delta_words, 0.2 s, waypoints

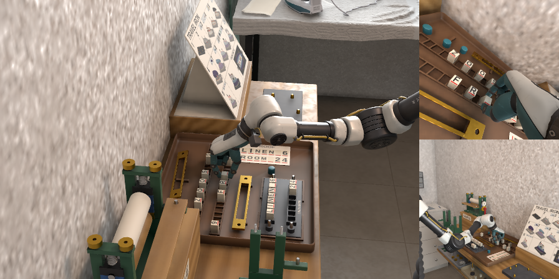R 34 978 1355, 0 100 0, -99 0 14, 5, tips 15 32 124, 16 60 125, 7 44 71, -10 40 63, -21 39 57. Base. Camera 1874, 0 54 84, 100 1 0

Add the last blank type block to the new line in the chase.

R right 1 up 4 close 5t501511497i502488496m500500498r500500498l500500499
